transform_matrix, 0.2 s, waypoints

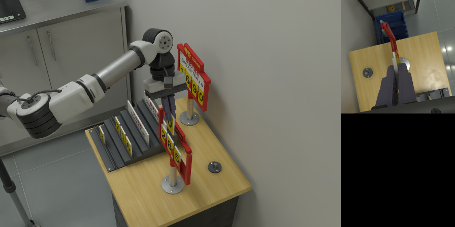R 781 -188 366, 10 -40 -91, -96 -27 1, 4. Camera 623 -1024 1288, 13 67 -73, 99 -17 1
matrix: 0.250 -0.963 0.101 0.781 -0.875 -0.270 -0.402 -0.188 0.415 0.012 -0.910 0.366; gripper: 0.004

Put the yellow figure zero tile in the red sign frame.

matrix: 0.249 -0.963 0.107 0.803 -0.872 -0.271 -0.407 -0.219 0.421 0.008 -0.907 0.364; gripper: 0.000
